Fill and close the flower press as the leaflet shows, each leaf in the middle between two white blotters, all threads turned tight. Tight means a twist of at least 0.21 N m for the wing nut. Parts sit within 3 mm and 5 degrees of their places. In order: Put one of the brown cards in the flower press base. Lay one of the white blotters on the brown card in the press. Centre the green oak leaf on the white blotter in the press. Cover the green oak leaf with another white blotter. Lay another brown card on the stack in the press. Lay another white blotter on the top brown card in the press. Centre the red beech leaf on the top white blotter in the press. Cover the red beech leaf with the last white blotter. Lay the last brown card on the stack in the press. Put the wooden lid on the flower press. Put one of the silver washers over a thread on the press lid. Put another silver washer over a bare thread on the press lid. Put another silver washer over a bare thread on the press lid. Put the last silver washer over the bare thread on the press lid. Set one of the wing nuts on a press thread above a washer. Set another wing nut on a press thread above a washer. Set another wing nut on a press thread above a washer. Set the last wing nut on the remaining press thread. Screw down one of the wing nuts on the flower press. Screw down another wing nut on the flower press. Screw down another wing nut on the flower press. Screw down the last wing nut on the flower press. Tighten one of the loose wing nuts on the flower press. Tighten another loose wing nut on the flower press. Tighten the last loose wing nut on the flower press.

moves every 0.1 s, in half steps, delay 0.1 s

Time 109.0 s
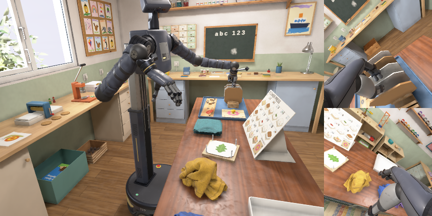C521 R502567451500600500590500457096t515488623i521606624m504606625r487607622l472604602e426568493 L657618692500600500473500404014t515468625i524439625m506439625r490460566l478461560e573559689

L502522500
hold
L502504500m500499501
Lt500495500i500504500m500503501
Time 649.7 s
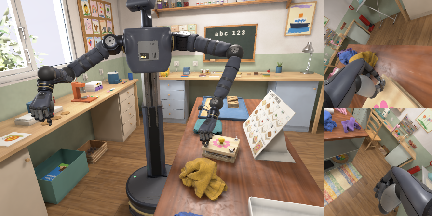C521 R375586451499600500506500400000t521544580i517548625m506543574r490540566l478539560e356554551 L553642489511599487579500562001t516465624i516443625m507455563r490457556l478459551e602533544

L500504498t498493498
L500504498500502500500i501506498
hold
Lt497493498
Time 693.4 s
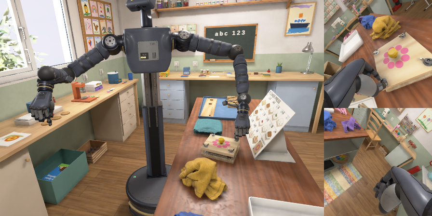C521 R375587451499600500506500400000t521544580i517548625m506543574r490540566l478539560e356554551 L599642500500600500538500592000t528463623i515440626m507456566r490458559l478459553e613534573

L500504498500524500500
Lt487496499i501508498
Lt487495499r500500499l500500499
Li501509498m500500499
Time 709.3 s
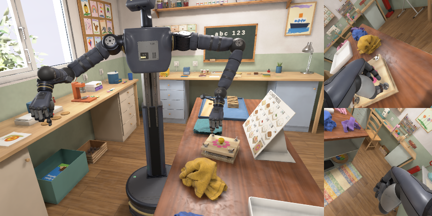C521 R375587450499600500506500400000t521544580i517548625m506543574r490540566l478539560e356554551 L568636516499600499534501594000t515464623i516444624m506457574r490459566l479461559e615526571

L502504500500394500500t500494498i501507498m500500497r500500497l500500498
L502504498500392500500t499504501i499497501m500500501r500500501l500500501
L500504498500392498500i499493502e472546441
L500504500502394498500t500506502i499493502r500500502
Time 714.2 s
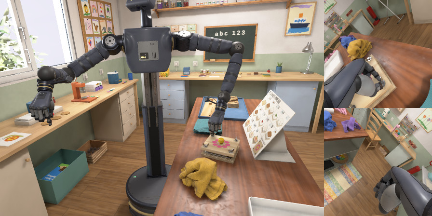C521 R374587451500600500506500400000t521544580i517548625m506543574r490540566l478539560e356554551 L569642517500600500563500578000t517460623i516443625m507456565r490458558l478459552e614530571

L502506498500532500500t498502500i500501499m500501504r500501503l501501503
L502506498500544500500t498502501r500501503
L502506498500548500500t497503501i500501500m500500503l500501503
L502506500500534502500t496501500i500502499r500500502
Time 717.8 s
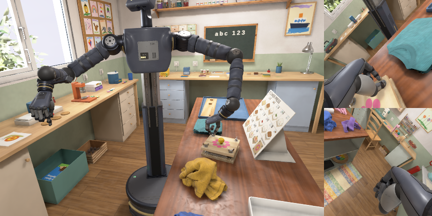C521 R375587451499600500506500400000t521544580i517548625m506543574r490540566l478539560e356554551 L568642517500600500588499452000t522461623i516441625m506456571r490460563l479461557e606539553

L500506496500514500500l500499499
L500506498500532500500r500499499
L500506498500542500500
L498506496500544500500
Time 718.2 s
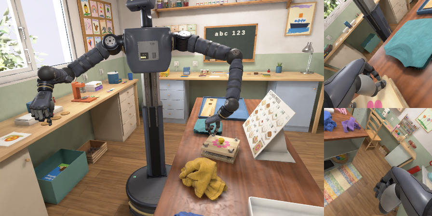C521 R375586451499600500506500400000t521544580i517548625m506543574r490540566l478539560e356554551 L568642517501600500580499439000t523461623i516441625m507456570r490459562l479460556e605539551

L498506496500532500500t493501500
L500506496500516502500i500503499
Lr500500501l500500501
Lt492500500i501504499
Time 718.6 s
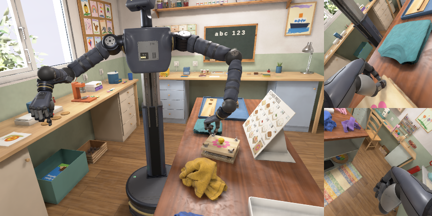C521 R374587451500600500506500400000t521544580i517548625m506543574r490540566l478539560e356554551 L568642517500600500567500426000t524461623i516441625m507456570r490459562l479460556e602540548

Lt492499500i501505499m500500499r499500500l501500500
L498506496500512500500m500500498r500500499l501500499
L498506498500526500500r500500498
L498506498500536500500t492500500i501504499l500500499
L498506496500538500500t491501500i500503499
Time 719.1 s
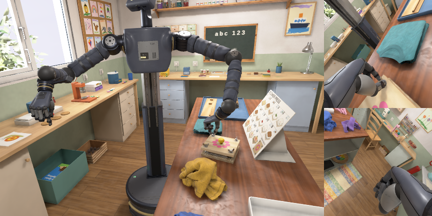C521 R375586451499600500506500400000t521544580i517548625m506543574r490540566l478539560e356554551 L568642517500600500561500421000t524461623i516441626m507456569r490459562l479460556e601540546

L498506496500528500500t491502500m500501501r500500501l500500501
Lt491502501i501502500m500501502r500500502
Ll500501502
Lm500500502
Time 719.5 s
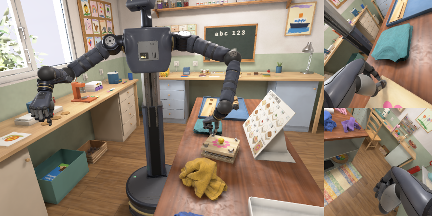C521 R374587451499600500506500400000t521544580i517548625m506543574r490540566l478539560e356554551 L568642518501600500545500411000t524461623i516441626m507457570r490459562l479460556e600540543

Lt491503501r500500501
L498506496500494502500
L500506496500480502500t492503501i500502499
L502506498498466500500t492504501i500501499m500500501r500501501l501500501
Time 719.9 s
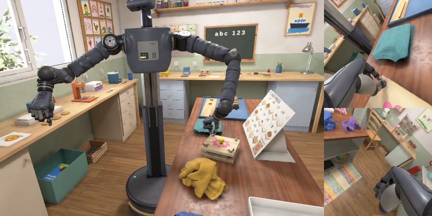C521 R374587451500600500506500400000t521544580i517548625m506543574r490540566l478539560e356554551 L568642517500600500549500413000t524461624i516441626m507457572r490459563l478461557e600540544

L502506498498456500500t492507501i500498500m500500502r500500502
L502506498500454502500t493509501i500495500l500500502
L502506496500456502500t493509501i499495500r500500502
L503506494498464500500t494510501i499496500
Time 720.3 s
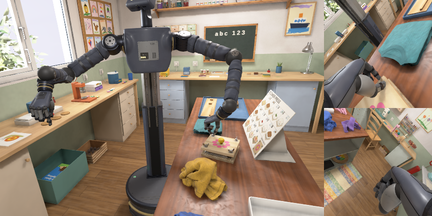C521 R375586451500600500506500400000t521544580i517548625m506543574r490540566l478539560e356554551 L568642518500600500573500431001t519463623i516438626m507457574r490459565l479461559e603540549

L501506494498474500500t494510501
L500504496500484502500t496506500i500499500
hold
L500486500t499501500
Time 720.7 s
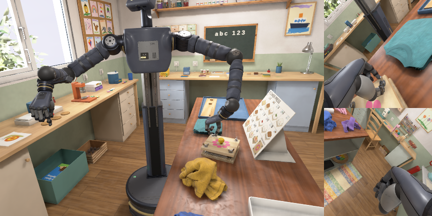C521 R375587450499600500506500400000t521544580i517548625m506543574r490540566l478539560e356554551 L569642517500600500583500445012t513473624i515436626m507457574r490460566l478461560e605540552

L500466500t501497500i500503500
L500466498500484500500t502494500i500504500
L502480500500462500500t502494500
L502494500500438500500t502496499i501504499
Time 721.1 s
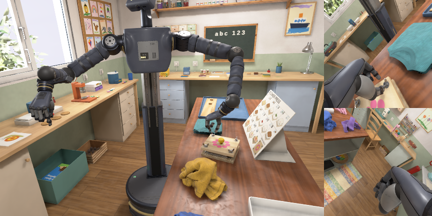C521 R374587451500600500506500400000t521544580i517548625m506543574r490540566l478539560e356554551 L568636517500600500588500452008t514470624i515439626m507457574r490460566l478461560e607536555

L502500500500420500500t501500500i500501500
L500502500500410500500t500499500i500499500
L500504500500408500500
L502504498498406500500
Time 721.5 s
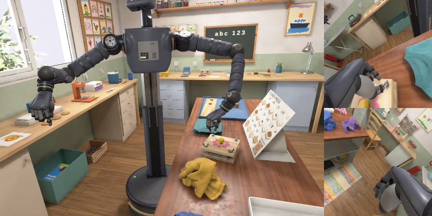C521 R375586451499600500506500400000t521544580i517548625m506543574r490540566l478539560e356554551 L568635517501600501600499509005t515468624i516440625m507457574r490460566l478461560e612533566

L502502498498406500500
L502502500498426502500
L500502500498454502500
L500504500500470500500
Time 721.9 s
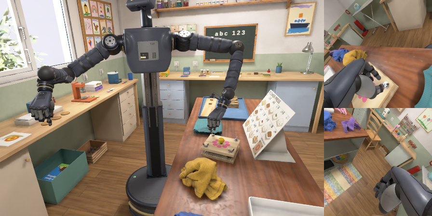C521 R375586451500600500506500400000t521544580i517548625m506543574r490540566l478539560e356554551 L569635517500600500578500563004t515467624i516439625m507457574r490460566l478461560e615529574

L498504498500476500500e500476478
L498504498500478500500
L502502498500478500500
L504502500500476500500e496478476
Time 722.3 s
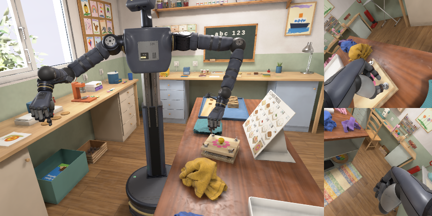C521 R375587451499600500506500400000t521544580i517548625m506543574r490540566l478539560e356554551 L568635517500600500565500576004t515467624i516439625m507457574r490460566l478461560e615524570

L506506503500472500500e499490492
L504506502500452500500e498500496
L502506500500428500500e500510502
L502506502500412498500e499526508
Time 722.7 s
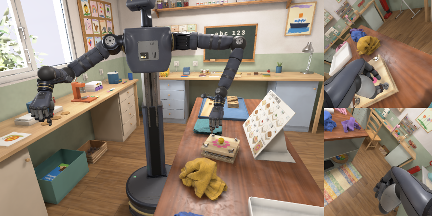C521 R375587451499600500506500400000t521544580i517548625m506543574r490540566l478539560e356553551 L568635517499600500540500592004t515467624i516439625m507457574r490460566l478461560e614522567

L502504502500408498500e497538508
L504504500500406500500e494542499
L502504500500406500500
L502502500500410500500
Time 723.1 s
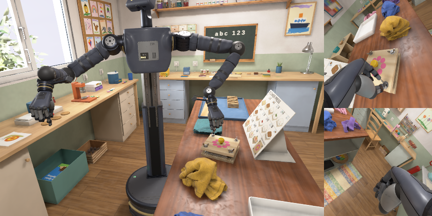C521 R375586451500600500506500400000t521544580i517548625m506543574r490540566l478539560e356554551 L569635517500600500473500596004t515467624i516439625m507457574r490460566l479461560e613529567

L500502496500416500500
L500502496500428498500
L500502496500442498500
L500502496500456500500
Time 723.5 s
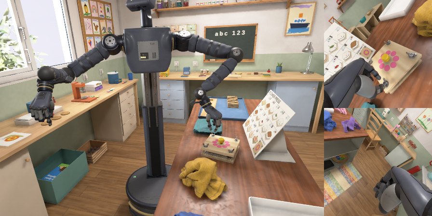C521 R375587450499600500506500400000t521544580i517548625m506543574r490540566l478539560e356554551 L569635517500600501425500566004t515467624i516439625m507457574r490460566l479461560e609538559

L500504498500470500500e490508481
L500504498498484500500
L500502498
L502502498500498500500
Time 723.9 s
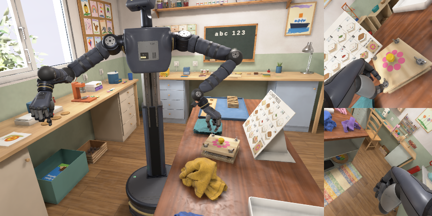C521 R375587451499600500506500400000t521544580i517548625m506543574r490540566l478539560e356554551 L569635517500600500414500551004t515467624i516439625m507457574r490460566l479461560e606540556

hold
hold
L502514500500494500500
L502528500500490500500
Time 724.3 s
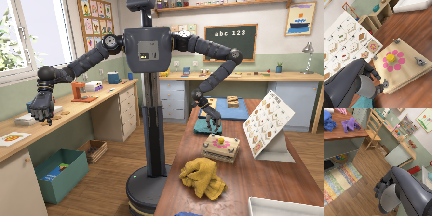C521 R375587451499600500506500400000t521544580i517548625m506543574r490540566l478539560e356554551 L569635517500600500413500550004t515467624i516439625m507457574r490460566l479461560e606540555

L502534500500492500500
L502532498
L502522498
L500510498500502500500t500498500i500502500
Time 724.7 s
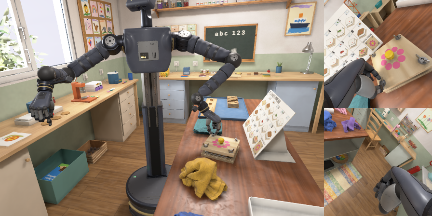C521 R375587450499600500506500400000t521544580i517548625m506543574r490540566l478539560e356554551 L569642517500600500411500545004t515467624i516439625m507457574r490460566l479461560e604544554

L500502500500518500500t500496499i500505499r500500499
L502502500500532500500t501489497i502511497m500500498r500500497l500500498
L502502500500540500500t501487496i502513495m500500497l501500497e515478514
L500502500500542500500t500492498i501509497m500500497r500500497
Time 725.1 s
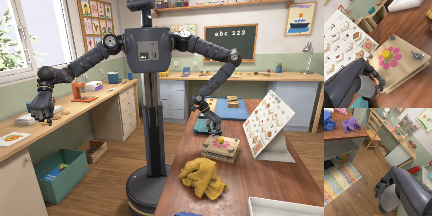C521 R375587451499600500506500400000t521544580i517548625m506543574r490540566l478539560e356554551 L569642517500600500419500559000t516464624i516441625m507457573r491460564l478461558e605543555

L500504500500542500500i501508497m500500497r500500497l501499497
L500504498500542502500t497493498m500500497
L500504498500542502500t497495498i501507498m500500497r499500497l500500498
L500502498500538500500m500500497l500500498
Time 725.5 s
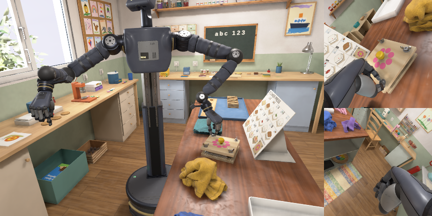C521 R375586451499600500506500400000t521544580i517548625m506543574r490540566l478539560e356554551 L570642517500600501441500580001t520464624i516440625m507456569r491460561l479460555e608539559

L498504498500524500500e508484505
L498504498r500498499l500499499
hold
Lr500499500
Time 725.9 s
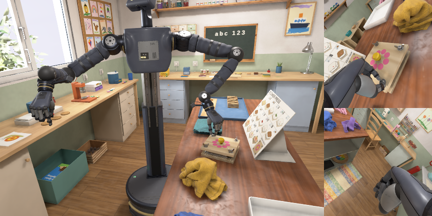C521 R375586451499600500506500400000t521544580i517548625m506543574r490540566l478539560e356554551 L570642517500600501453500588001t521464624i516440626m507456566r490459559l478460553e609537561

L498504498500504502500m500500501l500500501
L498504498500518502500
L500502498500532500500r500500501
L500502498500540500500e513488531
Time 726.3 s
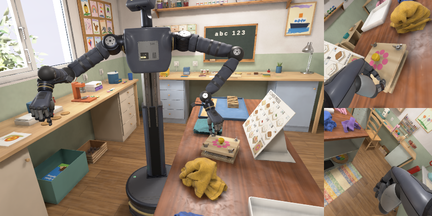C521 R375586451499600500506500400000t521544580i517548625m506543574r490540566l478539560e356554551 L570642517500600501460499592001t521464624i516440626m507456567r490458559l478459554e610536562

L500504498500538500500
L502504498500524502500
hold
L500504498500502500500
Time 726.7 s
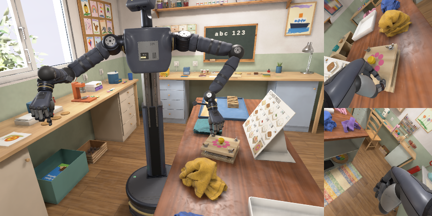C521 R375586451499600500506500400000t521544580i517548625m506543574r490540566l478539560e356554551 L570642517500600501481499598001t522464624i516440625m507456567r490458560l478459554e612534566

hold
hold
L500502498500518500500
L500502498500534500500
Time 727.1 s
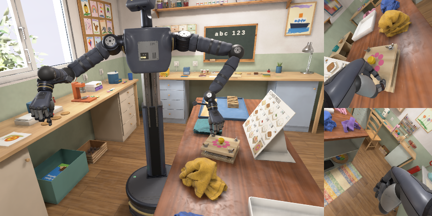C521 R375586451499600500506500400000t521544580i517548625m506543574r490540566l478539560e356554551 L570642517500600501482499598001t522465624i516441625m507456567r490458560l478459554e612534566

L500504498500540500500
L500504498500536502500
L500502498500524502500
hold
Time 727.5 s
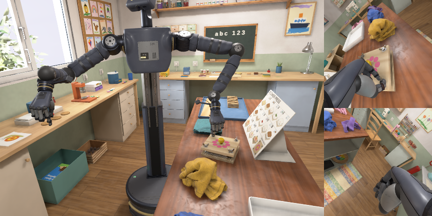C521 R375586451499600500506500400000t521544580i517548625m506543574r490540566l478539560e356554551 L570642517500600501508499600001t522465624i516441625m507456567r490458560l478459554e613532569

hold
L500504498500516500500
L500504498500532500500
L500502498500538500500
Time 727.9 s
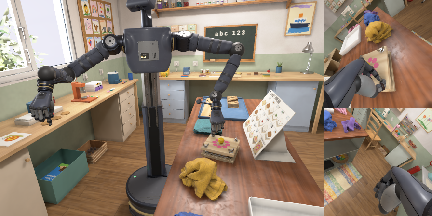C521 R375586451499600500506500400000t521544580i517548625m506543574r490540566l478539560e356554551 L570642517500600501517499599001t523465624i516441625m507456567r490458560l478459554e613531569

L500504498500536500500
L500504498500524500500
hold
hold
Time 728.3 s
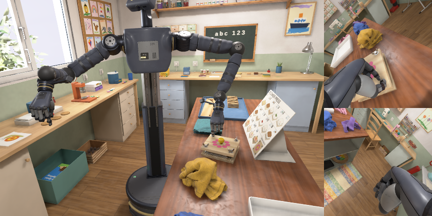C521 R375586451499600500506500400000t521544580i517548625m506543574r490540566l478539560e356554551 L570642517500600501537499593001t523465624i516441625m507456567r490458560l478459554e614530570

L500504498500516500500
L498504498500532502500
L498502498500538502500
L500502498500534500500
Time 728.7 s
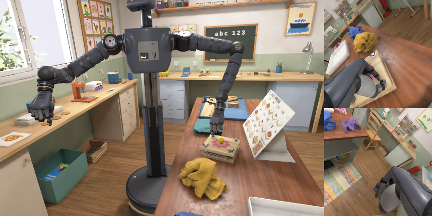C521 R375586451499600500506500400000t521544580i517548625m506543574r490540566l478539560e356554551 L570642516500600500549500587001t523465624i516441625m507456567r490458560l478459554e614530570

L500504498500522500500
hold
hold
hold
